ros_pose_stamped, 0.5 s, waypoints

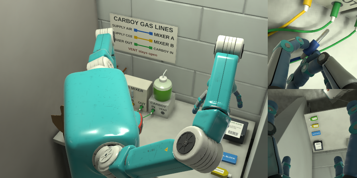R 363 -211 708, 0 0 -100, 0 100 0, 126, tips 0 -73 123, 72 0 123, 0 72 123, -72 0 123. L 177 507 77, 40 22 -89, 77 45 46, 0, tips 0 -23 79, 16 0 123, 0 6 96, -7 0 119. Base. Camera -12 -948 1426, 12 77 -63, 99 -17 -2
right_pose: {position: {x: 0.3625, y: -0.2110, z: 0.7083}, orientation: {x: 0.000, y: -1.000, z: 0.000, w: 0.001}}
right_gripper: {position: 0.1261}
right_thumb: {thumb_x: 0.0000, thumb_y: -0.0726, thumb_z: 0.1232}
right_index: {index_x: 0.0724, index_y: 0.0000, index_z: 0.1233}
right_middle: {middle_x: 0.0000, middle_y: 0.0724, middle_z: 0.1233}
right_ring: {ring_x: -0.0724, ring_y: 0.0000, ring_z: 0.1233}
left_pose: {position: {x: 0.1769, y: 0.5072, z: 0.0767}, orientation: {x: 0.487, y: 0.842, z: 0.201, w: 0.121}}
left_gripper: {position: 0.0000}
left_thumb: {thumb_x: 0.0000, thumb_y: -0.0231, thumb_z: 0.0794}
left_index: {index_x: 0.0158, index_y: 0.0000, index_z: 0.1233}
left_middle: {middle_x: 0.0000, middle_y: 0.0064, middle_z: 0.0964}
left_ring: {ring_x: -0.0066, ring_y: 0.0000, ring_z: 0.1190}
base: {forward: 0.0000, left: 0.0000, turn_left: 0.000}

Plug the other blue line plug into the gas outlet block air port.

left_pose: {position: {x: 0.1051, y: 0.5610, z: 0.0702}, orientation: {x: 0.382, y: 0.894, z: 0.214, w: 0.096}}
left_thumb: {thumb_x: 0.0000, thumb_y: -0.0233, thumb_z: 0.0850}
left_index: {index_x: 0.0026, index_y: 0.0000, index_z: 0.1167}
left_middle: {middle_x: 0.0000, middle_y: 0.0141, middle_z: 0.0839}
left_ring: {ring_x: 0.0048, ring_y: 0.0000, ring_z: 0.1117}
